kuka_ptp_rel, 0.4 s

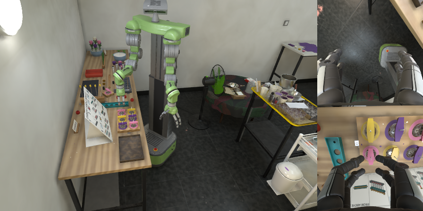R joints -25 -26 86 45 49 -132 26, 442 -30 132, 1 0 -100, 68 74 1, 25, tips 19 -21 147, 18 20 146, -18 21 147, -18 -21 147. L joints 36 -24 80 54 55 -142 109, 397 429 143, 0 0 -100, 0 -100 0, 126, tips 18 74 147, 18 -74 147, -18 -74 147, -18 74 147. Torso joints 805. Base. Camera 1407 1015 1122, -67 -46 -58, -59 81 4

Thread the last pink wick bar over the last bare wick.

R: PTP_REL {A1 -1.45, A2 -2.41, A3 4.03, A4 6.04, A5 11.83, A6 -15.64, A7 13.27}
R: GRIP(25.2)
L: PTP_REL {A1 -0.03, A2 0.15, A3 -0.46, A4 0.11, A5 -0.28, A6 0.36, A7 -0.24}
SET_torso({t1 1.9})
